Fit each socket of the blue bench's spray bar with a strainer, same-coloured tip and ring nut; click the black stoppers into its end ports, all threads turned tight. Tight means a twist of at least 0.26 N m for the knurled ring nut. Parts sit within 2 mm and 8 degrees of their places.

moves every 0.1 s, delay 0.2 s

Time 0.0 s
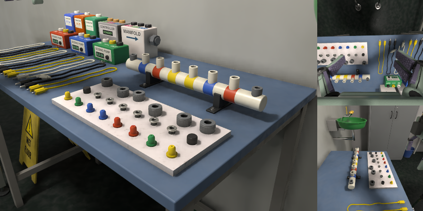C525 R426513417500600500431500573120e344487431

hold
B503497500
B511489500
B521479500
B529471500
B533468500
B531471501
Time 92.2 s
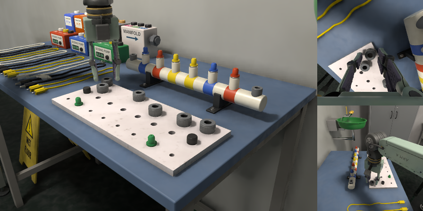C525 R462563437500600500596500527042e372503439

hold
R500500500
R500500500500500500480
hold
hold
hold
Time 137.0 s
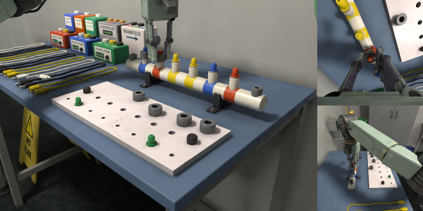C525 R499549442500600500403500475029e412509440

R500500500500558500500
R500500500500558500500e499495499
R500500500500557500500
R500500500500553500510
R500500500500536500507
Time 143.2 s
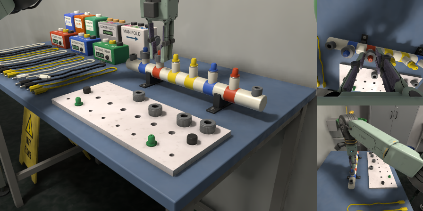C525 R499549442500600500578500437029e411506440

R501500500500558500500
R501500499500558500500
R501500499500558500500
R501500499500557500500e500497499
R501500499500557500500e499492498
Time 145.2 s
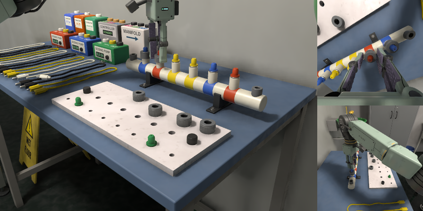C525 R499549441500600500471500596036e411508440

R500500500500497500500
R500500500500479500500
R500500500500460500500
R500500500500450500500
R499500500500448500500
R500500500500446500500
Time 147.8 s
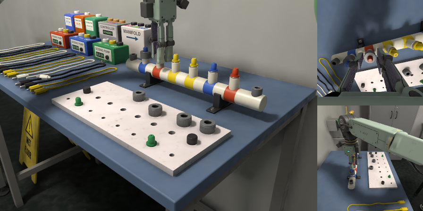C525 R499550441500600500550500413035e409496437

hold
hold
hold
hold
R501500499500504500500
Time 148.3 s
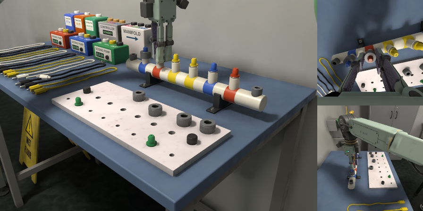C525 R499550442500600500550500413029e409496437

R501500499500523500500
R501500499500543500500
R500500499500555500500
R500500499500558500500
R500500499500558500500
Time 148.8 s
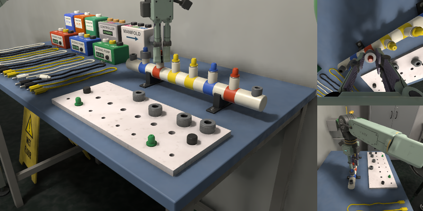C525 R499550442500600500503500400029e410499438

R500500499500558500500
R500500499500558500500
R500500499500557500500
R500500499500558500500
R500500499500558500500
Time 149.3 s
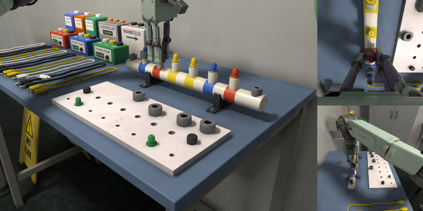C525 R499550442500600500423500436029e410504439

R500500499500556500500
R500500500500552500500
R500500500500543500500
R500500500500535500500e499500500
R500500500500520500500
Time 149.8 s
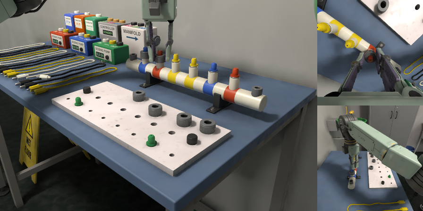C525 R499550442500600500405500530029e412509440

R500500500500510500500
hold
hold
R500500500500502500510
R500500500500502500508
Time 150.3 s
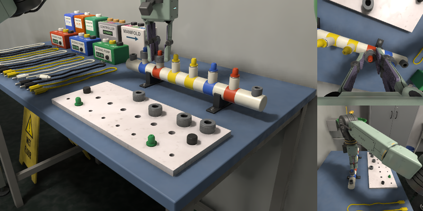C525 R499550441500600500411500546029e411508440

hold
hold
hold
hold
R500485500
R500473499500498500500
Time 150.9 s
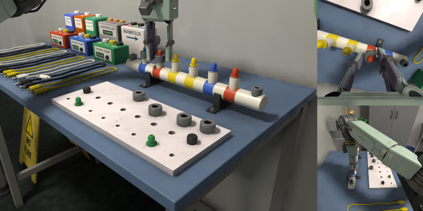C525 R499550441500600500412500547037e411508440

R498477494500490500500
R495493489500480500505
R493504485500467500500
R491508481500457500500
R490510477500451500500
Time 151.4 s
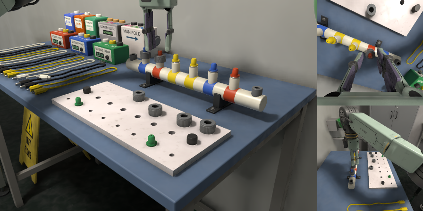C525 R499542439500600500406500535037e411504439

R490512476500450500500e486489498
R490513476499450500500e487487497
R489513476499451500500e488488497
R489513477499451500500e490494499
R490513477500451500500e493503502
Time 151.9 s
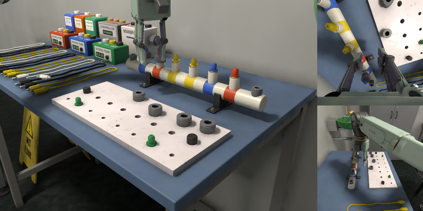C525 R494548428500600501411500455042e405499439

R491514478500450500500e494503502
R491513479500451500500e496507503
R492511482499450500500e496504502
R494509486499452500500e497505502
R495506490500460500500e499508503
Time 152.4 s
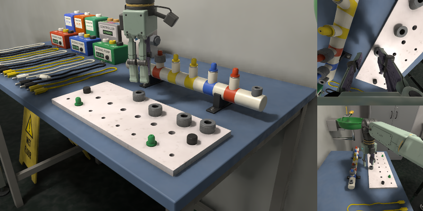C525 R488554417500600501477501403042e401499439

R497505493500470500500
R499502496500484500500
hold
hold
R500500500499500500500
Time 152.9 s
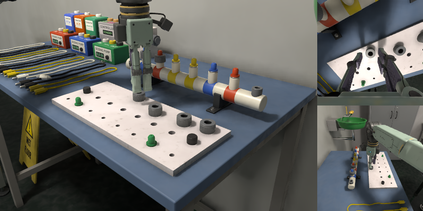C525 R486558412500600501538500407042e400501440

hold
R500502500500500500500
R500509500
R500516500
R500516501
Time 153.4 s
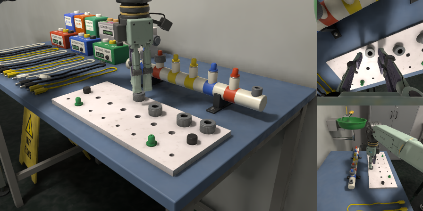C525 R486558412500600500538500408042e400501440

R500512500
R500506500
hold
hold
R500500500500500500480
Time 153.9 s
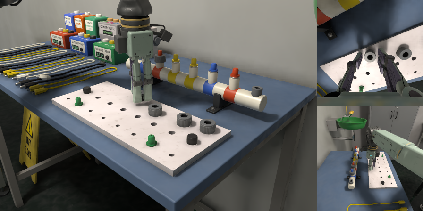C525 R486564412500600500538500407042e400503441

hold
hold
hold
hold
hold
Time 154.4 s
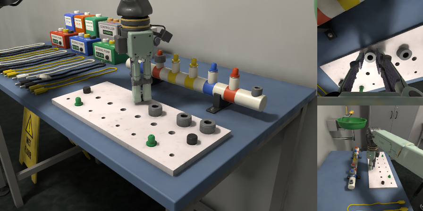C525 R486564412500600500538500407030e400503441

hold
hold
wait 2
R500496500
R501492501500498500500
R504487504500489500500
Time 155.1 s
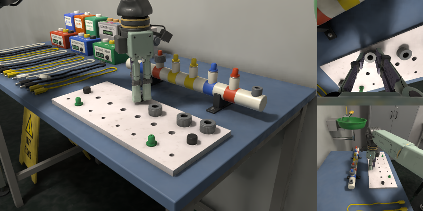C525 R486564412500600500538500407029e400503441

R509485507500478500500
R514481511500464500500e510494497
R517479514500454500500e513496497
R518478516500448500500e514491495
R518478516501448500500e515495496
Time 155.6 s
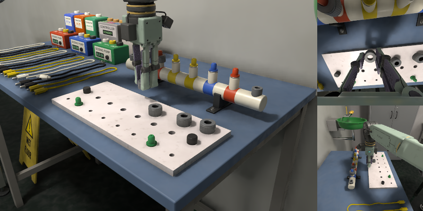C525 R491555416500600500576500435029e404500439

R519478516501448500500e516495495
R519480516500448500500e516489492
R520479517500446500500e517490492
R519480516501447500500e518497494
R519484516501447500500
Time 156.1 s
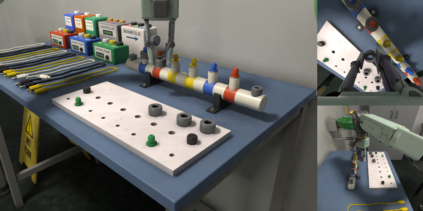C525 R501544424500600499597501523029e413495435

R517488514501449500500
R514493511501459499500
R510499509501469499500
R506510505500483499500
R502518502500494500500
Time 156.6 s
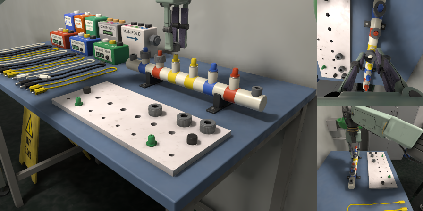C525 R509538430500600500556500583029e419492432

R500515500
hold
hold
hold
R500505500
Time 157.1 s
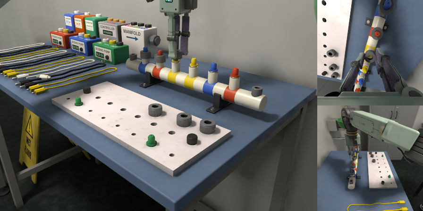C525 R510544431500600500547500588029e420493432

R500510500
R499510500
R500506500
hold
hold
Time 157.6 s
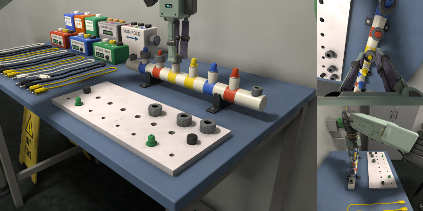C525 R509547431500600500548500588029e420494433

hold
R500502501
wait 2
R500502500
hold
R500499499
hold
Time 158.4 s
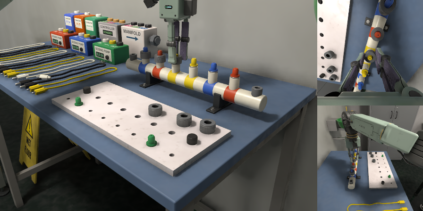C525 R509547431500600500548500588029e420495433

R501500500
hold
R500502500
R500503500
R500504500
hold
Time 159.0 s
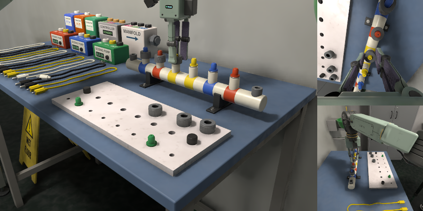C525 R510547431500600500548500588029e420495433

hold
R500501499500522500500
R500502499500544500500
R500502499499555500500
R500502499499556500500
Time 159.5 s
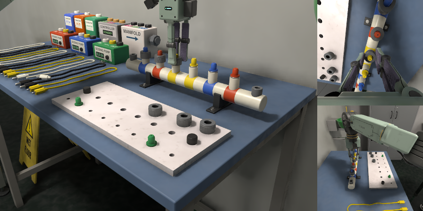C525 R509548431500600500564500577029e420497434

R500502499500558500500
R500502499500557500500
R500502499499556500500
R500502499499558500500
R500502499500558500500
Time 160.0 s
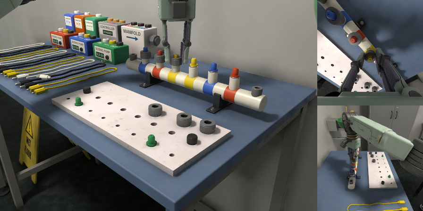C525 R510548431500600501599500490029e420502436

R500502499500557500500e504512503
R500502499500558501500
R500502499500558501500
R500502499500557501500
R500502499500556501500e499500500
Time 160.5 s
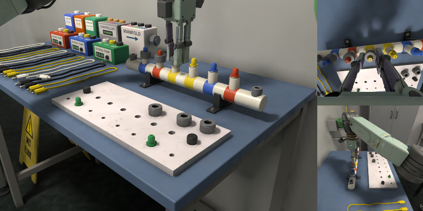C525 R510548431500600500544500410029e421507437

R500502499500557501500
R499502499500557501500
R499502499500557500500
R499502499500558500500e501500500
R499502499500557500500e499491498
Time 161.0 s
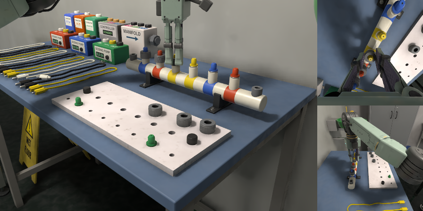C525 R510548431500600500459500409029e422508437

R499502499500557500500
R499502499500556500500
R499502499500558500500
R499502499500558500500e499497500
R499502499500558500500
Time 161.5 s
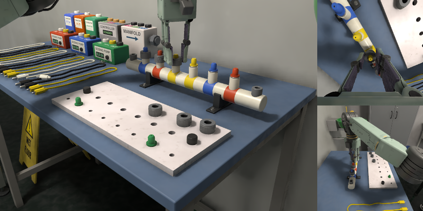C525 R510548431500600500400500495029e422508437

R499502499500556500500
R499502499500556500500
R500502499500557500500
R500502500500554500510
R500501500500535500507
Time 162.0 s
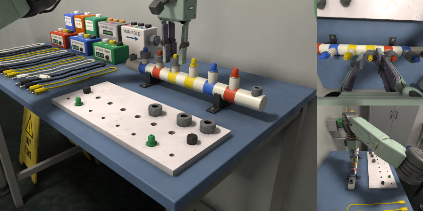C525 R510548431500600500442500581029e422509437

hold
hold
R500500500500500500500
hold
R500500500500497500500
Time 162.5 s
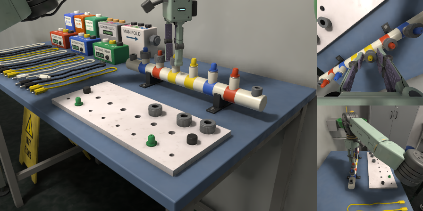C525 R510549431500600500480500598036e423510437

R500500500500478500500
R500500500500457500500
R500500501500445500500
R500500501500443500500
R500500500500442500500
R499500500500443500500
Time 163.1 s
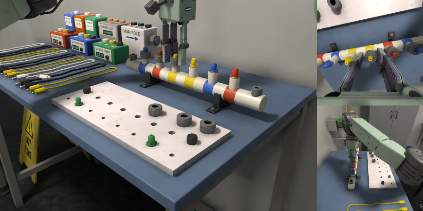C525 R510549431500600500428500570036e422508437

R500500500500443500500
R500500500500442500500
R500500500500443500500e496488497
R500500500500444500500
R500500500500444500500
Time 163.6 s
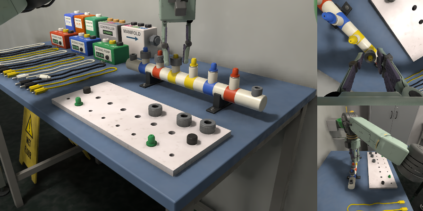C525 R510549431500600500401500485036e421504436

R500500500500443500500
R499500500500443500500
R500499500500444500500
R500500500500443500500e499495498
R501500500500443500500e500500500
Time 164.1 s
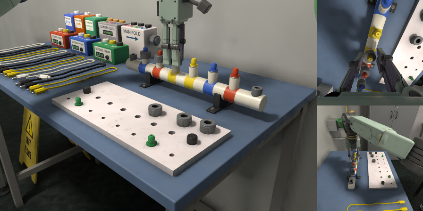C525 R510549431500600500459500409036e420498435

R500501500500442500500
R500500500501443500500e500499500
R500500500501443500500e500501500
R500500500500444500500
R500500500500443500500e500503501
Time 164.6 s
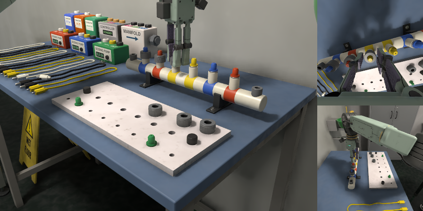C525 R510549431500600500556500417036e420496434

R500499500500444500500
R500500500500443500500e500498499
R500500500500442500500e500503501
R500500499500443500500
R500501500500443500500
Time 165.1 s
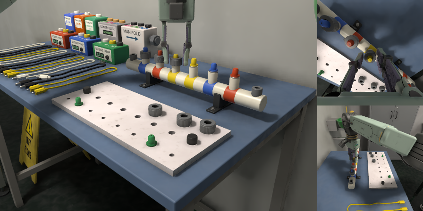C525 R510549431500600500599500513036e420497434

R500500500500443500500
R500499500500447500500e499491496
R500500501500465500500
R500500500
hold
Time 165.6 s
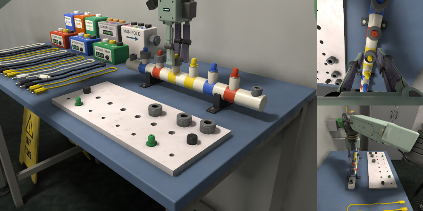C525 R510549431500600500552500585036e420494433

R500500500500500500488
R500500500
hold
hold
hold
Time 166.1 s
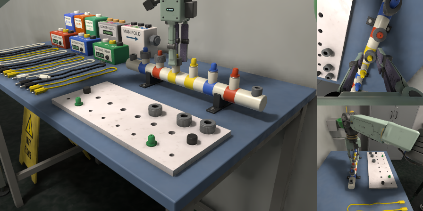C525 R510549431500600500541500591030e419493432

hold
hold
hold
R500500500500523500500
R500500500500545500500
R500500500500555500500
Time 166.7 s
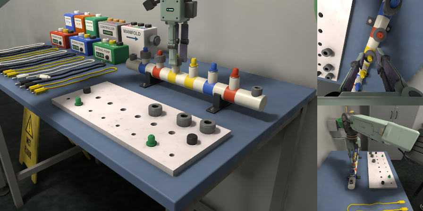C525 R510549431500600500543500590029e420494433

R500500500500556500500
R500500500500558500500
R500500500500558500500
R500500500500556500500
R500500500500558500500
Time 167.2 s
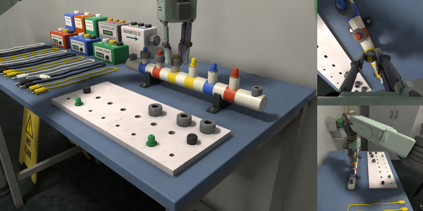C525 R510549431500600500599500515029e420499435

R500500500500558500500
R500500500500558500500
R500500499500557500500
R500500499500557500500
R500500499500558500500
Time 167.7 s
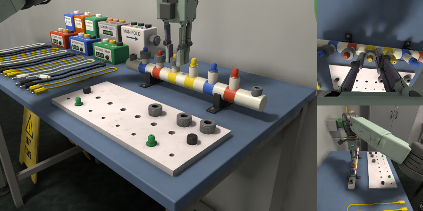C525 R510549431500600500572500431029e421503436

R500500500500557500500
R500500500500557500500
R500500499500558500500e501500500
R500500499500557500500
R500500499500557500500
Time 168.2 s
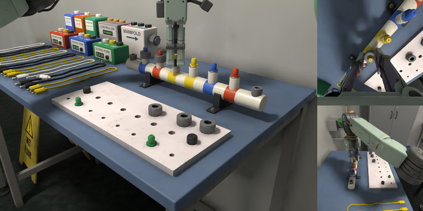C525 R510549431500600500470500405029e421507437

R500500500500557500500
R500500500500557500500e499497499
R500500500500557500500e498491498
R499500500500556500500
R499500500500557500500
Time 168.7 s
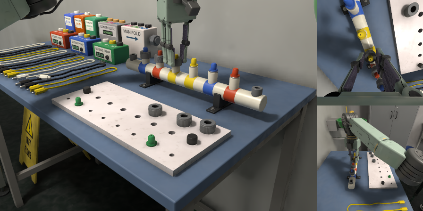C525 R510549431500600500406500466029e422508437

R500500500500557500500
R500500500500557500500e500496499
R500500500500558500500
R500500500500557500500
R500500500500553500510
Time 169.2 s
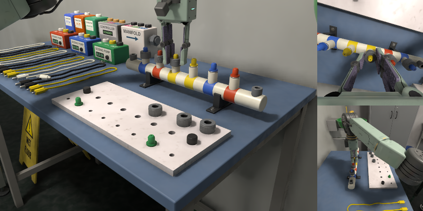C525 R510549431500600500420500560029e422508437

R500500500500535500507
R500500500500514500500
hold
hold
hold
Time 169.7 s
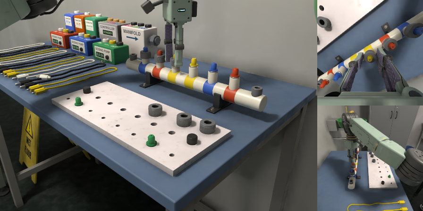C525 R510549431500600500480500598036e422509437

R500500500500496500500
R500500500500477500500
R500500500500457500500
R500500500500446500500
R499500500500442500500
